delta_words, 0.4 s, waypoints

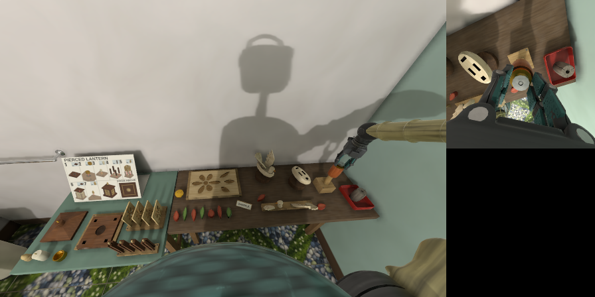R 689 659 569, -1 100 1, 83 2 -55, 40. Camera 917, 0 69 73, 100 0 0

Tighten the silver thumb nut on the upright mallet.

R right 2 down 1 cw 15 close 30
